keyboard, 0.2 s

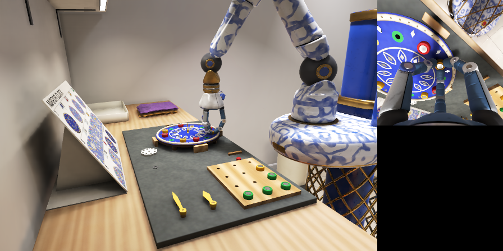R 75 301 901, -1 100 0, 45 0 -89, 14, tips 0 -15 144, 13 7 145, -12 8 145. Base. Camera 1176, -1 29 96, 100 4 0

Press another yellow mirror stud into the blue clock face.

> a1 r4 x3 thumb 0 -20 12 index 24 15 19 middle -24 15 20
